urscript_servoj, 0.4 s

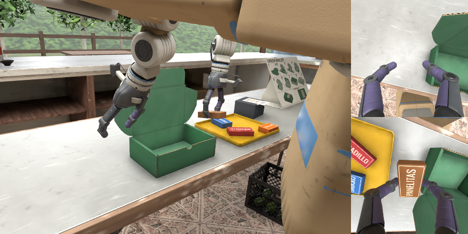R joints 104 42 -111 83 -73 15 45, 453 -334 915, 3 12 -99, 5 99 13, 44, tips 0 -29 146, 0 32 146. L joints 98 1 -97 84 -77 -23 -99, 511 52 954, 53 -3 -85, -1 -100 3, 58, tips 0 37 146, 0 -37 147. Torso joints 496. Base. Camera 62 430 1183, 55 -77 -32, -80 -60 4
servoj([1.8194, 0.7342, -1.9393, 1.4536, -1.2657, 0.2599, 0.7796]) # right
rq_move(166) # right
set_thumb([0.000, -0.029, 0.146]) # right
set_index([0.000, 0.032, 0.146]) # right
servoj([1.7188, 0.0246, -1.6955, 1.4593, -1.3483, -0.4086, -1.7231]) # left
rq_move(138) # left
set_thumb([0.000, 0.037, 0.146]) # left
set_index([0.000, -0.037, 0.147]) # left
set_torso([0.496])
set_base([0.000, 0.000, 0.0000])

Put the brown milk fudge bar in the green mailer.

servoj([1.8270, 0.3603, -1.9773, 1.5270, -1.2280, 0.0774, 1.3803]) # right
rq_move(195) # right
set_thumb([0.000, -0.013, 0.142]) # right
set_index([0.000, 0.009, 0.140]) # right
servoj([1.7176, 0.0217, -1.6962, 1.4579, -1.3478, -0.4100, -1.7218]) # left
set_index([0.000, -0.037, 0.146]) # left
set_base([0.000, 0.000, 0.0002])
